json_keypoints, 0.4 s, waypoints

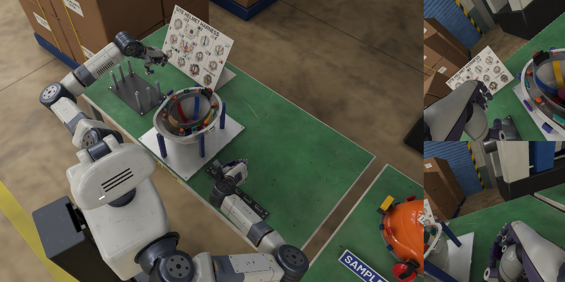R 475 111 925, 16 77 -62, 98 -20 0, 18, tips 17 24 106, 17 69 107, 6 45 64, -10 41 57, -22 42 52. L 419 599 1050, 0 0 -100, -97 -23 0, 27, tips 16 -18 106, 16 -76 108, 6 -44 74, -10 -40 66, -22 -39 60. Base. Camera 44 -451 2113, 29 48 -83, 85 -53 0
{"right": {"points": [456.2, 19.0, 999.5, 456.5, 115.3, 925.5, 493.8, 107.6, 925.4], "thumb": [16.8, 23.9, 106.2], "index": [17.0, 69.2, 107.5], "middle": [6.2, 44.8, 63.9], "ring": [-9.6, 41.5, 57.3], "little": [-21.8, 41.6, 52.0]}, "left": {"points": [419.2, 600.0, 1170.4, 396.4, 594.2, 1050.4, 441.9, 604.8, 1050.4], "thumb": [16.5, -18.2, 106.3], "index": [16.4, -76.1, 107.9], "middle": [6.1, -43.7, 74.0], "ring": [-9.8, -40.1, 65.8], "little": [-21.7, -39.4, 59.7]}, "base": [0.0, 0.0, 0.000]}

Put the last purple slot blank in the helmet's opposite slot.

{"right": {"points": [491.4, 107.6, 1004.4, 470.2, 222.3, 971.6, 504.1, 223.6, 971.9], "thumb": [16.6, 25.7, 105.5], "index": [17.0, 65.2, 106.2], "middle": [6.3, 44.9, 63.9], "ring": [-9.8, 40.9, 57.9], "little": [-21.5, 41.6, 51.8]}, "left": {"points": [419.2, 600.1, 1170.2, 396.4, 594.3, 1050.2, 441.9, 604.8, 1050.1], "thumb": [16.4, -18.3, 106.2], "index": [16.5, -75.9, 107.9], "middle": [6.1, -43.8, 73.7], "ring": [-9.9, -40.0, 65.8], "little": [-21.4, -39.5, 59.4]}}
